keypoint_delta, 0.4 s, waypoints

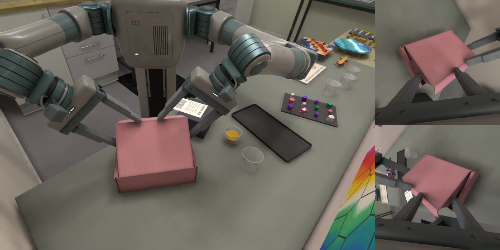R -149 404 407, 58 77 27, -70 64 -33, 83. L -9 404 434, -58 82 1, -82 -58 1, 94. Base. Camera 550, 3 68 73, 100 -5 0

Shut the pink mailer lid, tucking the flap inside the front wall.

R501501500502499503495504499 L499502500504503502497497501 B500500500
